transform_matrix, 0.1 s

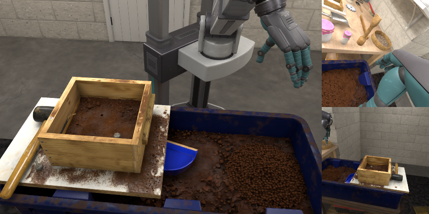R 513 -343 417, 0 0 -100, 100 0 0, 93, tips 15 -10 122, 21 103 119, 4 105 123, -13 105 119, -28 101 98. Camera 744 -896 781, -57 46 -68, 63 78 -1
matrix: 0.000 1.000 0.001 0.513 1.000 0.000 -0.001 -0.343 -0.001 0.001 -1.000 0.417; gripper: 0.093; thumb: 0.015 -0.010 0.122; index: 0.021 0.103 0.119; middle: 0.004 0.105 0.123; ring: -0.013 0.105 0.119; little: -0.028 0.101 0.098

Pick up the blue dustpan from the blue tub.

matrix: 0.000 1.000 0.001 0.514 1.000 0.000 -0.001 -0.343 -0.001 0.001 -1.000 0.417
